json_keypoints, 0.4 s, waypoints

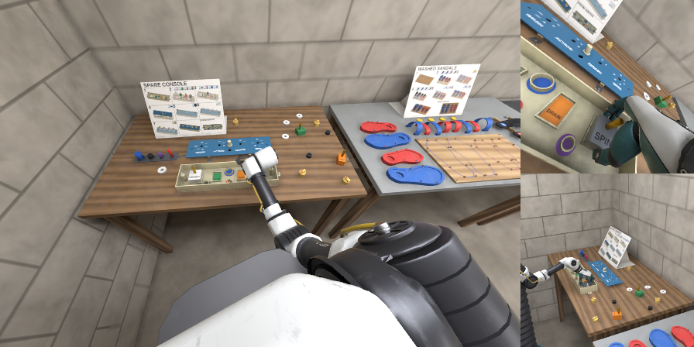R 544 -264 40, -1 0 -100, 94 -35 -1, 57, tips 15 8 125, 24 81 126, 7 80 126, -10 43 56, -22 42 51. Base. Head -25 52. Camera 61 -35 704, 55 -26 -79, -42 -91 0
{"arm": {"points": [544.4, -263.3, 159.7, 507.6, -250.2, 39.9, 579.6, -277.4, 39.5], "thumb": [14.8, 8.2, 124.6], "index": [23.6, 80.6, 125.5], "middle": [6.5, 79.5, 125.7], "ring": [-9.9, 42.7, 55.6], "little": [-21.8, 41.6, 51.3]}, "base": [0.0, 0.0, 0.000], "head": [-0.438, 0.909]}

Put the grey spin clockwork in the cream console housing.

{"arm": {"points": [544.6, -264.2, 168.3, 506.3, -250.4, 48.5, 581.1, -278.7, 48.1], "thumb": [14.8, 8.1, 124.5], "index": [23.6, 82.2, 125.5], "middle": [6.6, 84.5, 125.7], "ring": [-10.1, 42.6, 55.5], "little": [-21.3, 41.2, 51.7]}, "base": [-0.1, -0.1, 0.000], "head": [-0.435, 0.908]}
